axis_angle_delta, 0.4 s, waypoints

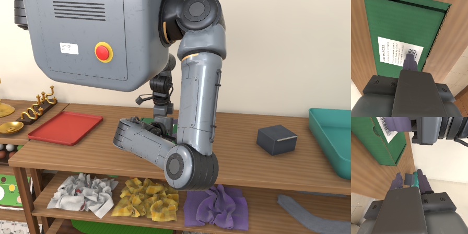R 265 -113 1019, 93 -21 -30, 32 5 95, 42. L 360 -13 955, 14 3 -99, -97 -17 -14, 0. Base. Camera -687 -445 1544, 85 30 -43, 34 -94 1

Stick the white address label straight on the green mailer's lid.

right position: 0.0 0.0 0.0
left position: -0.2 0.0 -0.5; rotation: 0.98 0.17 0.14 0.1
base: 0.0 0.0 0.0
